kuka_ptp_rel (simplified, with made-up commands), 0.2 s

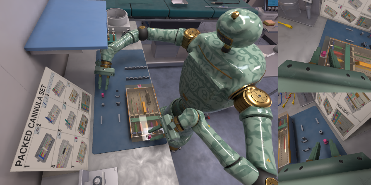R joints 91 42 -84 71 -76 56 -65, 677 -181 75, 35 68 -65, 89 -45 0, 30. L joints 92 57 -89 137 59 -90 -74, 519 188 95, 76 -10 -64, -13 -99 0, 28. Torso joints 255. Base. Camera 698 327 727, -27 -51 -82, -93 36 9

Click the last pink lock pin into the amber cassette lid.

R: PTP_REL {A1 -2.00, A2 -3.54, A3 0.44, A4 -3.54, A5 0.50, A6 -1.55, A7 -0.92}
L: PTP_REL {A1 2.74, A2 6.11, A3 1.97, A4 -2.83, A5 5.39, A6 10.36, A7 -15.69}
